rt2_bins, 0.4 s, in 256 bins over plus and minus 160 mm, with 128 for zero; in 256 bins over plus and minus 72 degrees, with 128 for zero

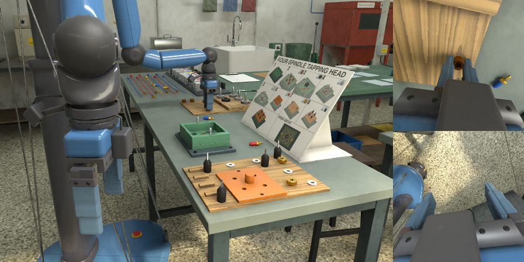R 258 -698 156, 0 0 -100, 0 -100 0, 94. L 403 333 29, 0 0 -100, 35 -94 0, 20. Base. Camera 412 -1112 415, -4 94 -33, 100 4 0

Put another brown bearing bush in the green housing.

0 128 128 128 128 128 128 0 128 111 137 128 128 128 255 128 128 128
